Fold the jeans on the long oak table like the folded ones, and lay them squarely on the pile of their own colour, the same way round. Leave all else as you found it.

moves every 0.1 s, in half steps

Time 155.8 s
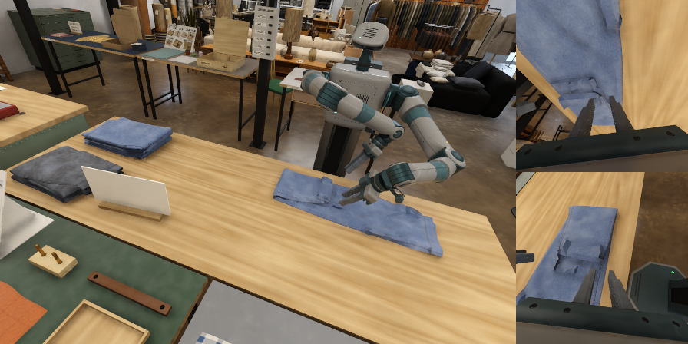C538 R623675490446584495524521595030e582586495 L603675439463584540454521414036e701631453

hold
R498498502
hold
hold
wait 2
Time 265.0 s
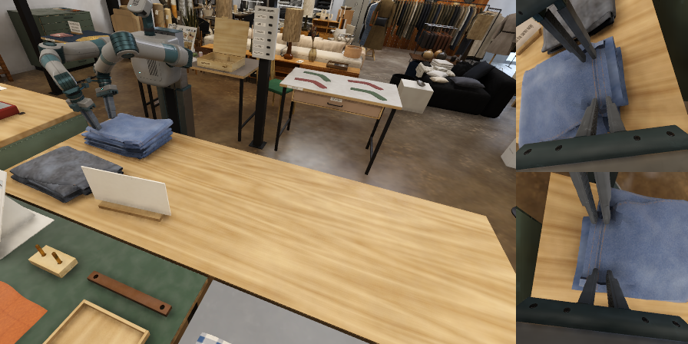C538 R298675557517597516593490464020e237597614 L305674588519586453414537533019e350571578

L510510523
hold
R500502500
R500504500
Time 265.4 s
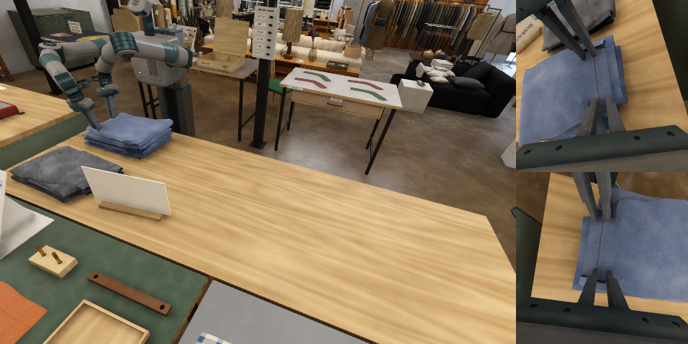C538 R298675557517597516593490464020e237598614 L305674589519586453413537533019e350571578

L507510513
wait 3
R502504502 L502498502500500500500
L503498508504500498500
L505496515508498497500
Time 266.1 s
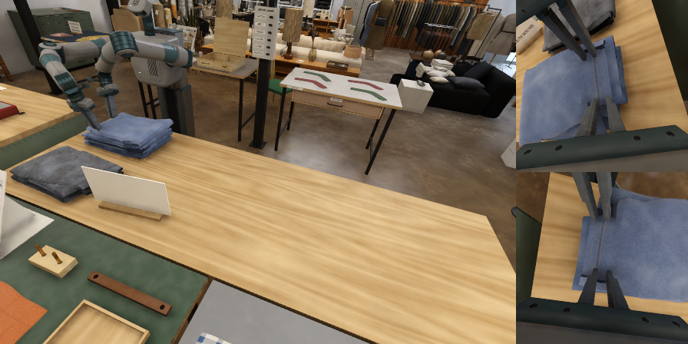C538 R298675557517597516593490464020e237598614 L305674589519586453414538533020e350571578

L502488518510498497500
L500478518510498497500
L496468516510498497500
L495462514510496497500
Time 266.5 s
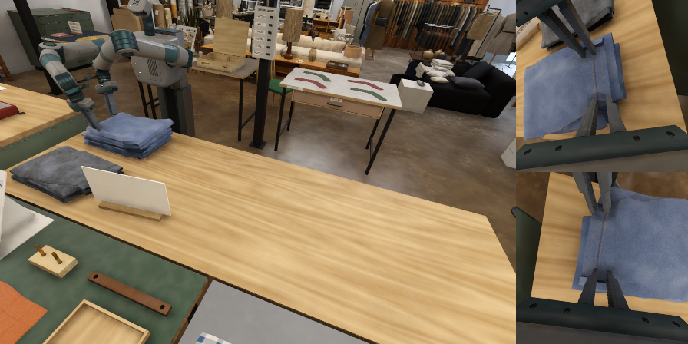C538 R298675557517597516593490464020e237598614 L305670592521588458414537534020e351570578

L493460513508496497500
L490458515508496499500
L488458517508498499500
L488460519508498501500
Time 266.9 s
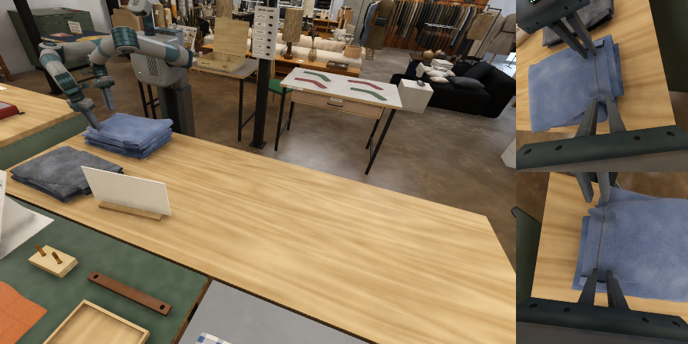C538 R298675556517597516593490464020e237598614 L303664594523590463413536535020e352566579

L490462519508498501500
L490466517508496501500
R502504502 L493470513
L495478512506498501500
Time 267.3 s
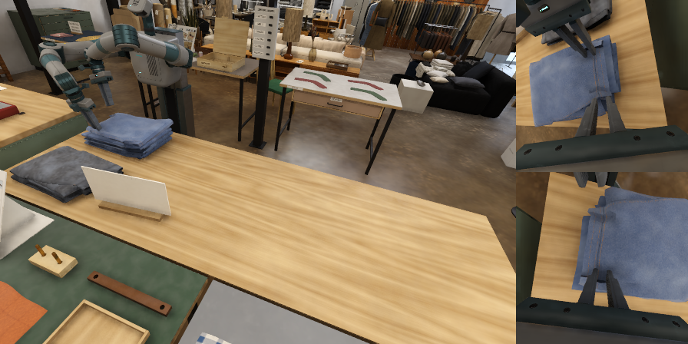C538 R298675556517597516593490464020e237598614 L301658596523591467413535535020e353564580

hold
hold
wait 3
R500502500
R498502496
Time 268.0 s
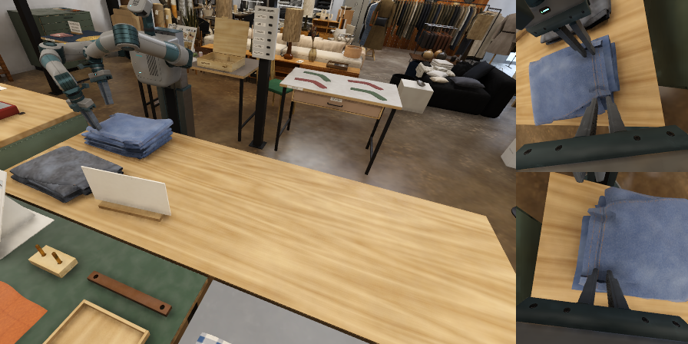C538 R298675556517597516593490464020e237598613 L301657597523592468413534535020e353564580

R499504494
R497504492
R497504490
R495504489
